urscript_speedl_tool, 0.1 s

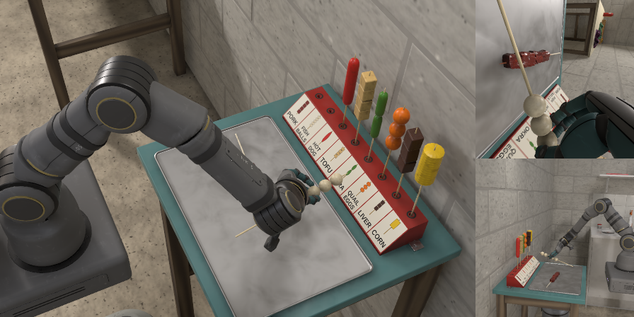R 139 990 749, 69 67 28, -42 5 91, 19, tips 13 23 104, 20 54 105, 5 56 105. Base. Camera 1099, 0 77 64, 100 0 0

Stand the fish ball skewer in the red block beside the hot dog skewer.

speedl(in_tool([-0.170, 0.162, -0.009, 0.34, -0.89, 0.17]), a=5)
rq_move(243)
set_thumb([0.000, 0.000, 0.000])
set_index([0.000, 0.000, 0.000])
set_middle([0.000, 0.000, 0.000])
set_base([0.000, 0.000, 0.00])
